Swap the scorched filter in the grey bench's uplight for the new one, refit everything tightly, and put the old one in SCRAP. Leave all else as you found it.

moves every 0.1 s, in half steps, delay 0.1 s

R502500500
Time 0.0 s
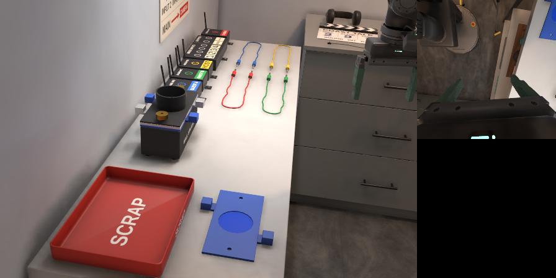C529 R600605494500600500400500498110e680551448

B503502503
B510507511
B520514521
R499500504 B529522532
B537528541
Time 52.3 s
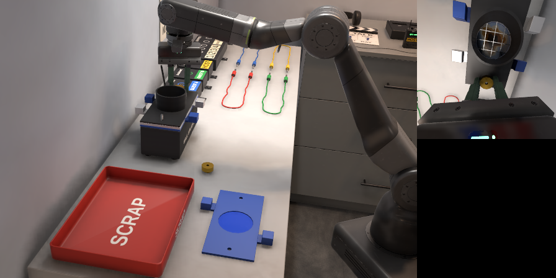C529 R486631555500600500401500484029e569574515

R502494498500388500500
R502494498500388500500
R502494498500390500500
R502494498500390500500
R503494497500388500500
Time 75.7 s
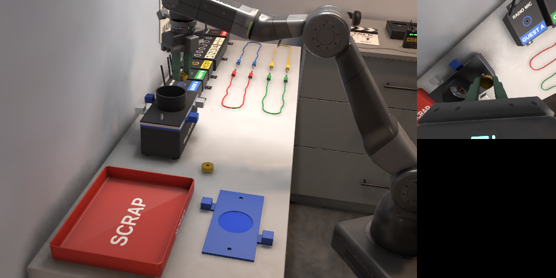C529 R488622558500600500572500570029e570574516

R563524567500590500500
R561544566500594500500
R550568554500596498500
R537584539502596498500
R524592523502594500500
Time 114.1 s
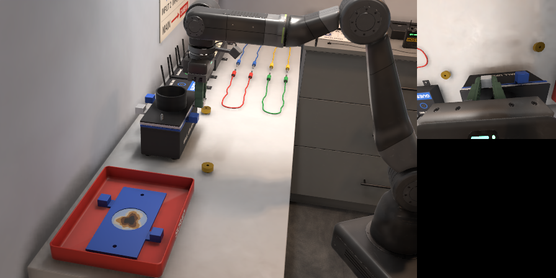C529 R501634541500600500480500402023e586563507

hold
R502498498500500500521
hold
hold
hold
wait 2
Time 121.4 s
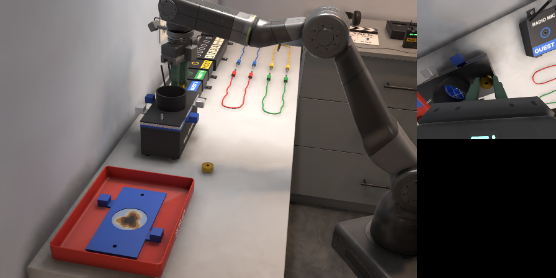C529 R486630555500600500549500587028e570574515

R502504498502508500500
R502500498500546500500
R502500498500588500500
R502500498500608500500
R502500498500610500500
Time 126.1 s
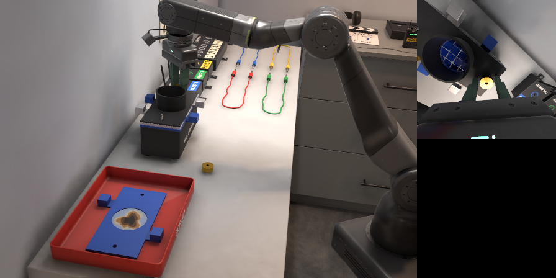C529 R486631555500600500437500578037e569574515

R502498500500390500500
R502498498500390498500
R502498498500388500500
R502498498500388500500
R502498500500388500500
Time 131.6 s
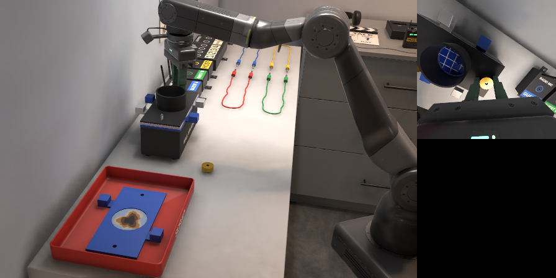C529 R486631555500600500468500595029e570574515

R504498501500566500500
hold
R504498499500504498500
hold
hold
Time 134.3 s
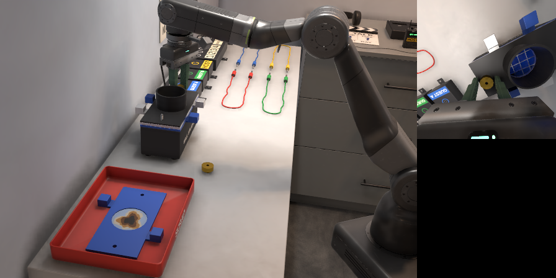C529 R486631555500600500454500411037e569574515

R502498498500390500500
R502498498500390500500
R502498498500388500500
R502498498500388502500
R502498498500388502500
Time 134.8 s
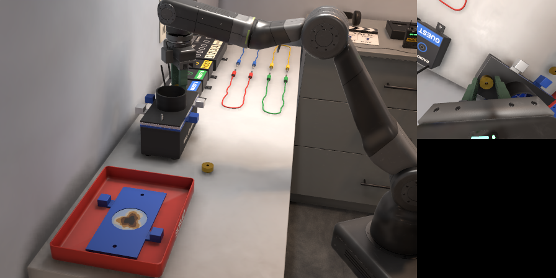C529 R486631555500600500554500416037e569574515

R504498501500390500500
R502498500500390500500
R502498500500388500500
R502498498500396500500
R502498498500436500500
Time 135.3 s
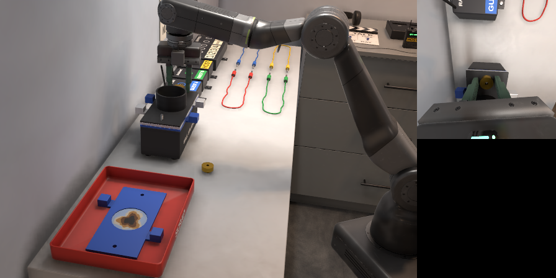C529 R486631555500600500600500504037e569574515

R502498498500478500500
hold
hold
R502498498500500502463
hold
hold
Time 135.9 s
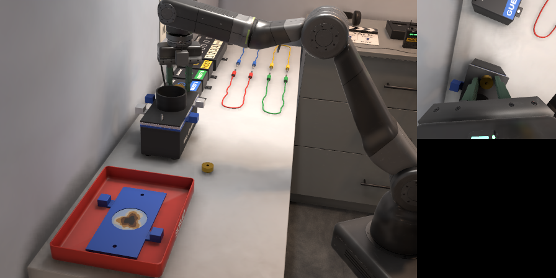C529 R486631555500600500597500523037e569574515

R502498500
hold
hold
R502498500502524500500
R502498500502570500500
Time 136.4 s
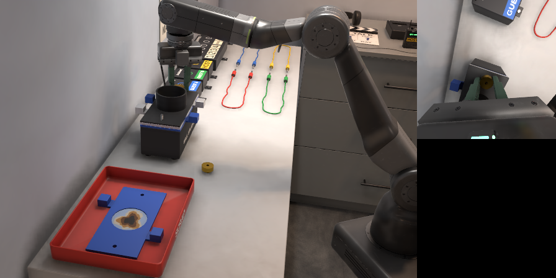C529 R486631555500600500597500523029e569574515

R502498500500600500500
R502498500500610500500
R502498500500612500500
R502498500500612500500
R502498498500610500500
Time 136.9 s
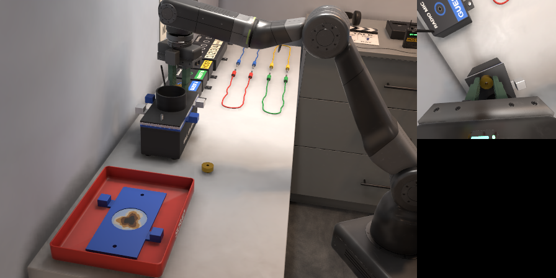C529 R486631555500600500581500441028e570574515

R502498498500610500500
R502498498500612500500
R502498500500612500500
R502498500500610500500
R502498498500610500500
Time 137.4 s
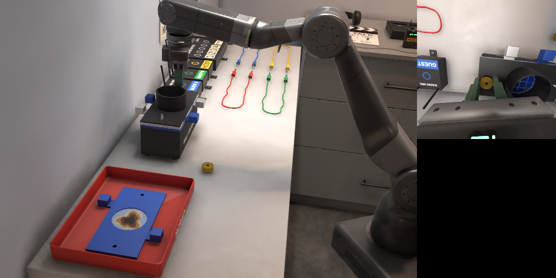C529 R486631555500600500489500401028e569574515

R502498498500612500500
R502498498500612500500
R502498498500612500500
R502498498500612500500
R502498498500610500500
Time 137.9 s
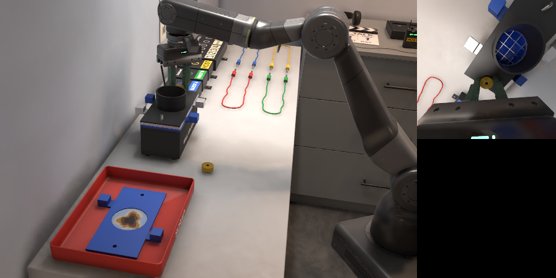C529 R486631555500600500409500459028e569574515

R502498498500610500500
R502498498500612500500
R502498498500612500500
R502498498500612500500
R502498498500612500500
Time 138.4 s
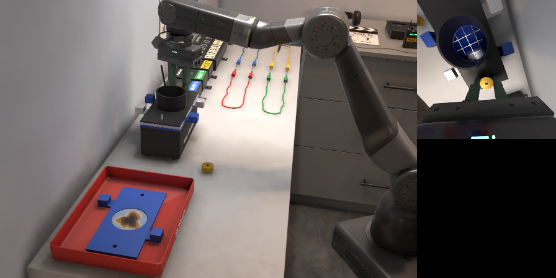C529 R486631555500600500419500558028e569574515

R502498498500610500500
R502498498500610500500
R502498498500586500500
R502498498500542500500
hold
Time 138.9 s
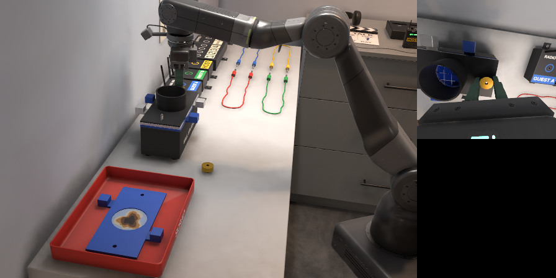C529 R486631555500600500502500600028e570574515

hold
R502498498500500500510
R502498498500500500508
hold
hold
R502498500500492500500
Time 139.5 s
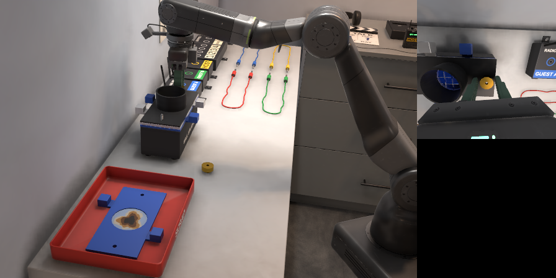C529 R486631555500600500507500600038e570574515

R502498500500454500500
R502498500500412500500
R502498498500394500500
R502498498500390500500
R502498498500388500500
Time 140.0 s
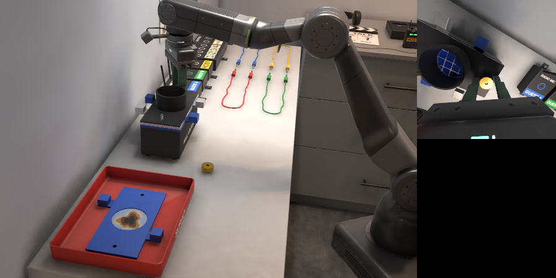C529 R486631555500600500455500589036e569574515

R502498500500388500500
R502498500500390500500
R502498498500390500500
R502498498500388500500
R502498498500388500500
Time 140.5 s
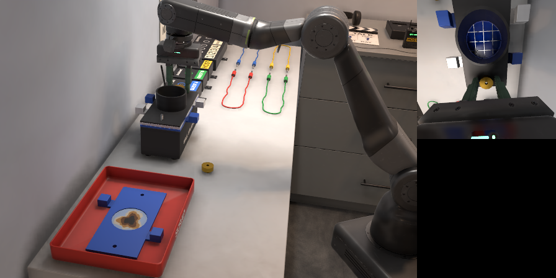C529 R486631555500600500400500506036e569574515

R502498500500390500500
R502498498500390500500
R502498498500388500500
R502498498500388500500
R504498501498390500500
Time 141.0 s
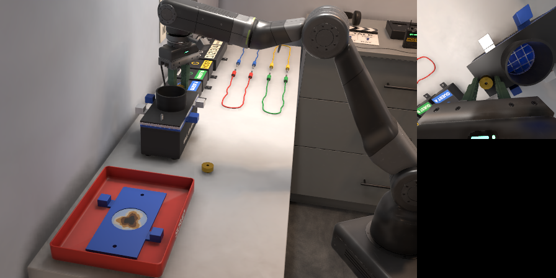C529 R486631555500600500445500416036e569574515

R504498501500390500500
R502498500500388500500
R502498498500388500500
R502498498500388500500
R502498498500390500500
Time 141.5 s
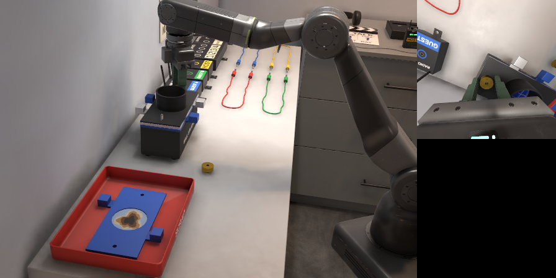C529 R486631555500600500545500411036e569574515

R502498498500390500500
R502498498500388500500
R502498498500388500500
R502498500500396500500
R502498500500436502500
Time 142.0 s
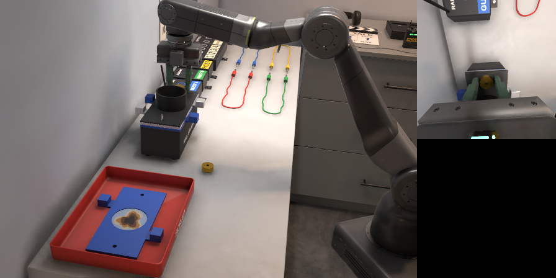C529 R486631555501600500600499494036e569574515

R502498498500478502500
hold
R502498498
R502498500500500500464
hold
hold
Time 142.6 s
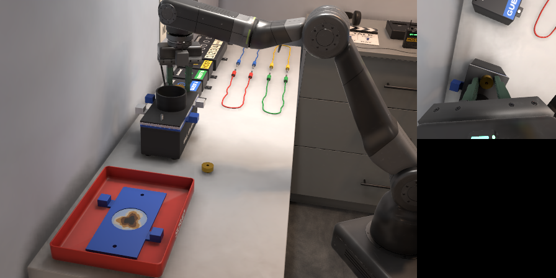C529 R486631555500600500597500523036e569574515

hold
hold
hold
R502498498500508500500
R502498498500546500500
R502498498500588500500
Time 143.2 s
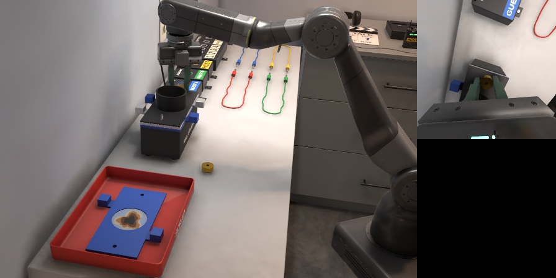C529 R486631555500600500598500521029e569574515

R502498498500608500500
R502498498500610500500
R502498498500610500500
R500498498500612500500
R500498498500612500500
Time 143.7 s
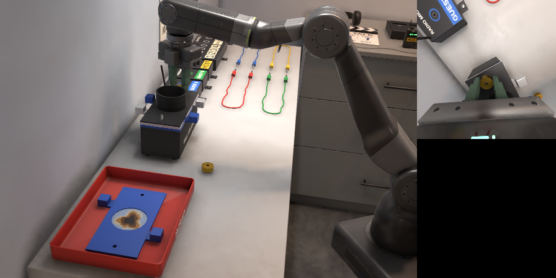C529 R486631555500600500574500433029e570574515

R500498500500612500500
R500498500500612500500
R500498500500610500500
R500498500500610500500
R500498500500612500500
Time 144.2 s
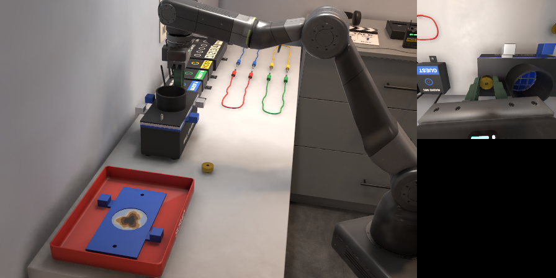C529 R486631555500600500479500402029e569574515

R500498500500612500500
R502498500502612500500
R502498500502612500500
R502498500500610500500
R502498500500610500500
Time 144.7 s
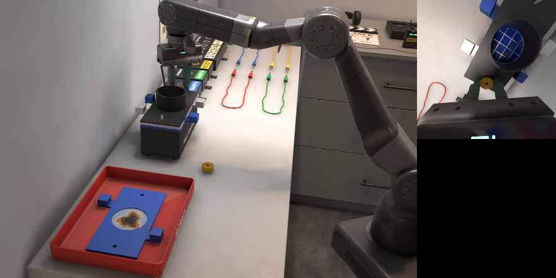C529 R486632555500600500405500469029e569574515

R502498500500612500500
R502498500500612500500
R502498500500612500500
R502498500500612500500
R502498500500610500500
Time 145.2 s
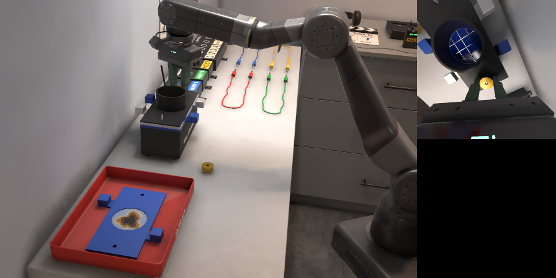C529 R486632555500600500425500567029e569574515

R502498500500610500500
R502498500500604500500
R502498500500566500500
hold
R502498500500504500500
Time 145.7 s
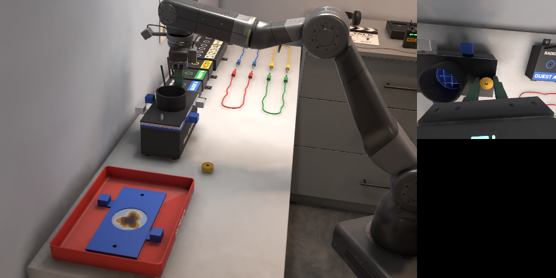C529 R486632555500600500506500600029e569574515

hold
hold
R502498500500498500510
R502498500500498500508
hold
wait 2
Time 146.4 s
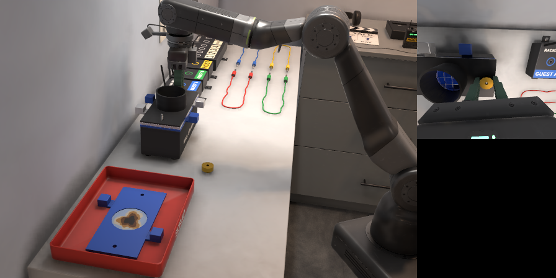C529 R486632555500600500508500600034e569574515

hold
R504498499500492500500
R504498499500454500500
R502498498500412500500
R502498498500392500500
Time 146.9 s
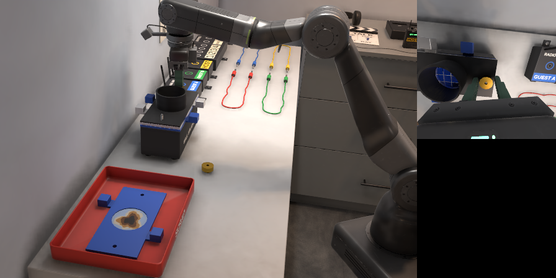C529 R486632556500600500493500600037e570574515

R502498498500390500500
R502498498500390500500
R502498498500388500500
R502498498500388500500
R502498498500388500500
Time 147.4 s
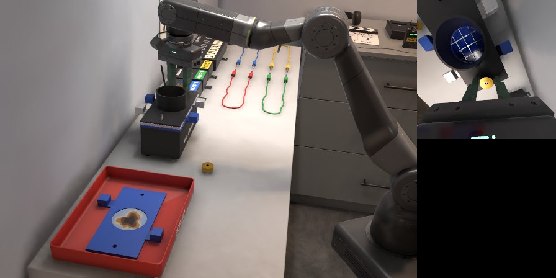C529 R486632555500600500411500545037e569574515

R502498498500390500500
R502498500500390500500
R502498500500388500500
R502498498500388500500
R502498498500390500500
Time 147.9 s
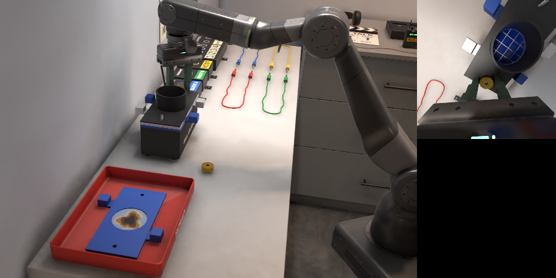C529 R486632555500600500416500446037e569574515

R502498498500390500500
R502498500500388500500
R502498500500388500500
R502498498500390500500
R502498498500390500500
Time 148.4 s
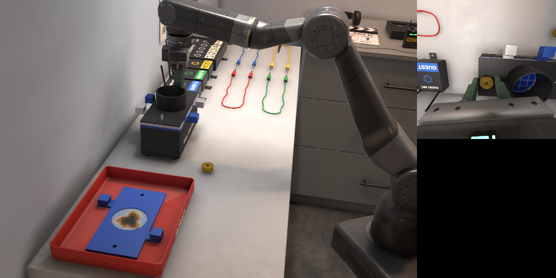C529 R486632555500600500505500400037e569574515

R502498498500388500500
R502498500500388500500
R502498498500390500500
R502498498500390500500
R502498498500388500500
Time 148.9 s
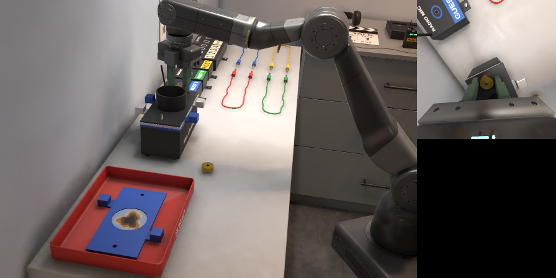C529 R486632555500600500589500454037e569574515

R502498500500396500500
R502498500500436500500
R502498498500476502500
hold
hold
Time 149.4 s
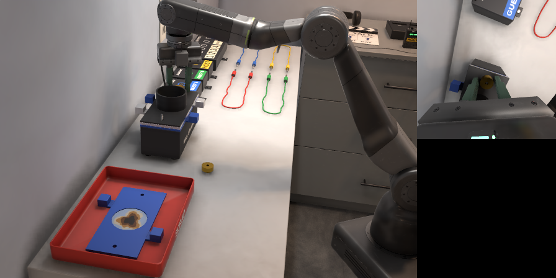C529 R486632555500600500597500523037e569574515

R502498500500502500463
hold
hold
R502498498
R502498498500508500500
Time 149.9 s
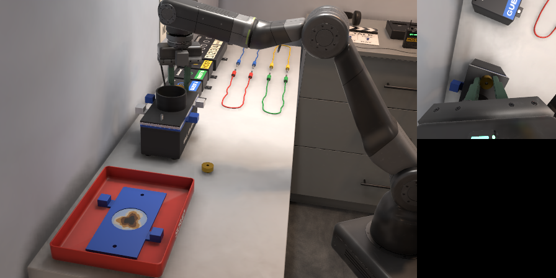C529 R486632555500600500597500523029e569574515

R502498498500546500500
R502498498500588500500
R502498498500606500500
R502500500500610500500
R502500500500612500500
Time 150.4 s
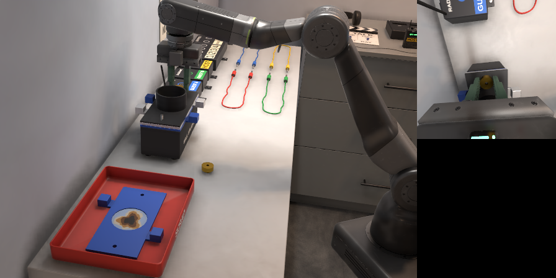C529 R486632555500600500595500469029e569574515

R502500500500612500500
R502500500500612500500
R502500500500612500500
R502500500500610500500
R502500500500610498500
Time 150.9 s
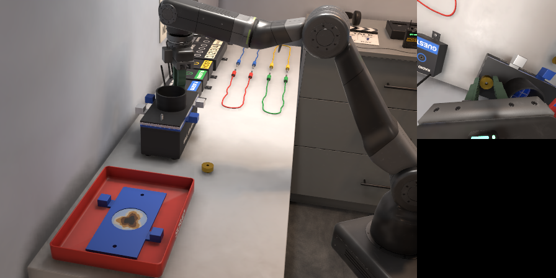C529 R486632555500600500520500402029e570574515

R502500500500612498500
R502500500500612500500
R502500500502612500500
R502500500502612500500
R504500501502610500500
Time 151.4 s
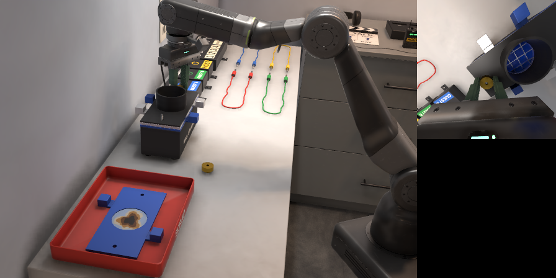C529 R486632555500600500426500433029e569574515

R504500501500610500500
R504500501500612500500
R504500501500612500500
R504500501500612500500
R504500501500612500500
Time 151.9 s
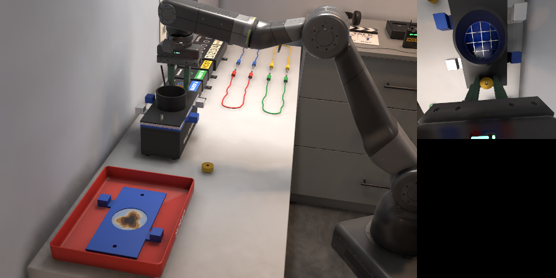C529 R486632555500600500405500530029e569574515

R504500501500610500500
R504500501500610500500
R504500499500612498500
R502500498500606500500
R500500498500568500500
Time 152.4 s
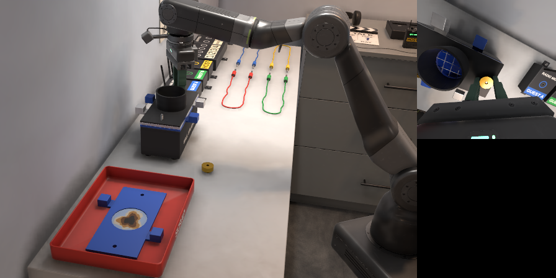C529 R486632555500600500477500597029e570574515

hold
hold
hold
R502498498500504500515
hold
hold
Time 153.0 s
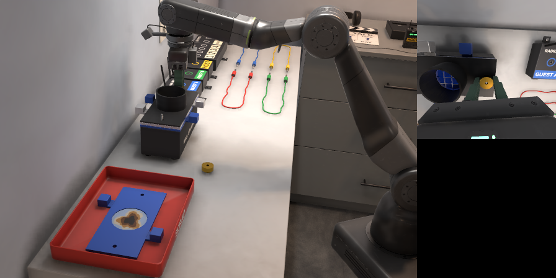C529 R486632555500600500507500600029e569574515

hold
R502492500
R502482500
R502462500502496500500
R502442498502490500500
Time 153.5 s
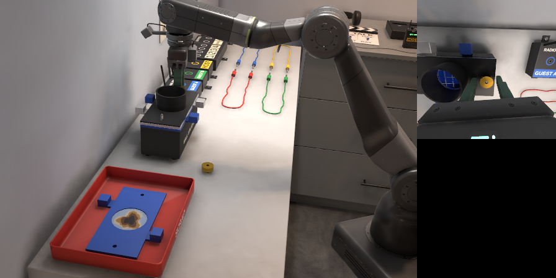C529 R486630555500600500508500600044e569574515

R502422498500472500500
R502408498498446500500
R506416491500422500500
R513442476500406502500
R518474453500400500500
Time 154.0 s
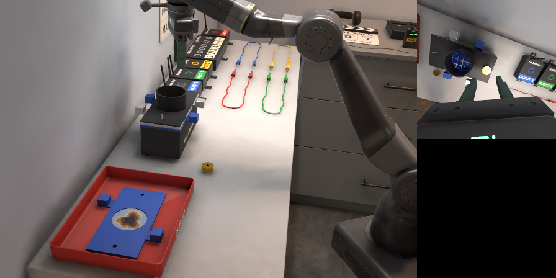C529 R486610555500600500470500595044e566577516

R525506432500398498500
R530528416500398500500
R534536409500398500500
R536538408500398500500
R534540409498398500500
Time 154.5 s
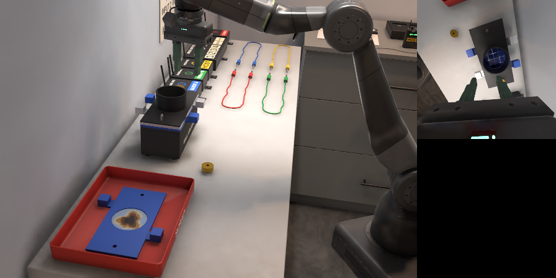C529 R492612536500600501405500530044e579566506

R534538409498398500500
R534540409500398500500
R534540409500398500500
R534540409498398500500
R530548418498398500500
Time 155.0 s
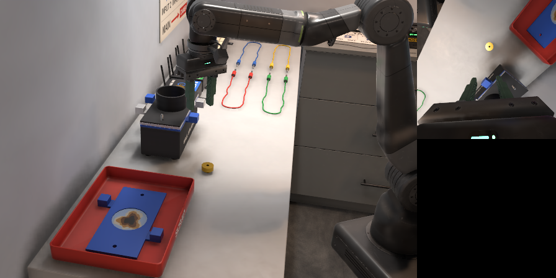C529 R501624511500600501421500439044e593559496

R525562434500398500500
R517576459500406500500
R508582483498422500500
R503572497498446500500
R502550500500472500500
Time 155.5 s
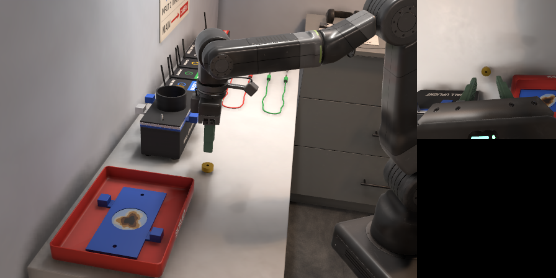C529 R506642496500600500497500400044e595558492

R502524502500490500500
R502508502
hold
hold
R502504500
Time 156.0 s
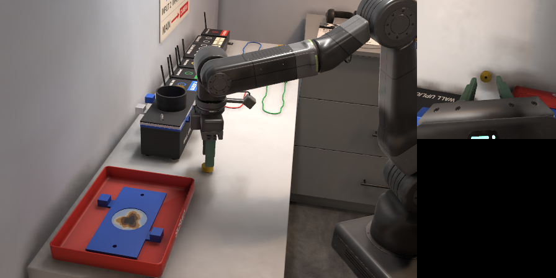C529 R506649496500600500510500401044e593559492

R502514500
R502524500
R502530502
R502526502
R502518500
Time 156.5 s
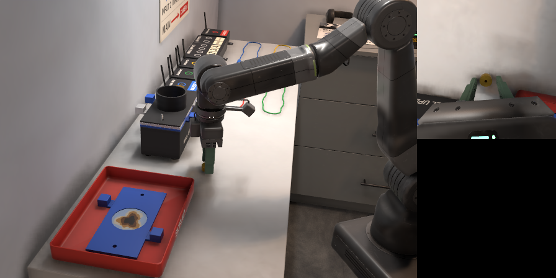C529 R506655496501600500510500401044e591560491

hold
hold
hold
R502498502500500500460
R502500502500500500460
R502500500500500500460
